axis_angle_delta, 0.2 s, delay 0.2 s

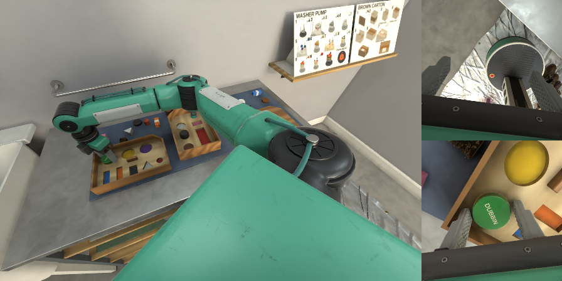R 635 -70 47, 0 0 -100, -96 -29 0, 59. L 447 306 345, 0 0 -100, 0 -100 0, 110. Base. Head -50 50. Camera 91 -68 566, 42 -48 -77, -76 -64 -1

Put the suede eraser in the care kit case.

right position: 0.8 0.1 4.1; rotation: 0.01 -0.02 1.00 7.6
left position: 0.0 0.0 0.0
base: 0.0 0.0 0.0
